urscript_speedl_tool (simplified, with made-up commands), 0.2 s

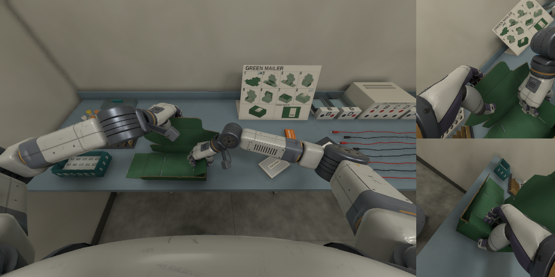R -28 586 314, -2 100 1, -100 -2 3, 46, tips 15 19 124, 21 79 125, 4 82 125, -13 77 122, -27 78 109. L -118 381 351, 9 96 26, -30 28 -91, 60, tips 15 -10 125, 21 -84 125, 4 -85 125, -12 -85 122, -27 -83 111. Base. Head 0 52. Camera 636, 0 79 62, 100 0 0

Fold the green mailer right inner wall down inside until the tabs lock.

right: speedl(in_tool([-0.001, -0.013, 0.012, -0.02, 0.00, -0.01]), a=5)
right: rq_move(173)
right: set_thumb([0.000, 0.000, 0.000])
right: set_index([0.000, 0.000, 0.000])
right: set_middle([0.000, 0.000, 0.000])
right: set_ring([0.000, 0.000, 0.000])
right: set_little([0.000, 0.000, 0.000])
left: speedl(in_tool([0.000, 0.000, 0.000, 0.00, 0.00, 0.00]), a=5)
left: rq_move(97)
left: set_thumb([0.000, 0.000, 0.000])
left: set_index([0.000, 0.000, 0.000])
left: set_middle([0.000, 0.000, 0.000])
left: set_ring([0.000, 0.000, 0.000])
left: set_little([0.000, 0.000, 0.000])
set_base([0.000, 0.000, 0.00])
set_head([0.00, 0.00])
